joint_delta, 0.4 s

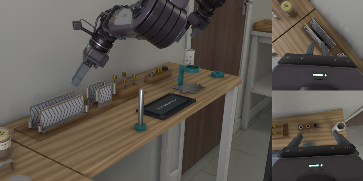R joints -15 68 -20 120 -24 -43 -93, 442 -310 188, 57 -3 -82, -5 -100 0, 110. L joints 4 40 -36 104 -4 -79 -90, 475 285 142, 39 39 -83, 70 -71 -1, 24. Torso joints 916. Base. Camera -309 1037 503, 56 -75 -34, -80 -60 2

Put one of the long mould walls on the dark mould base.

R499500500500501500500500 L586430481383547423564500 B500500500
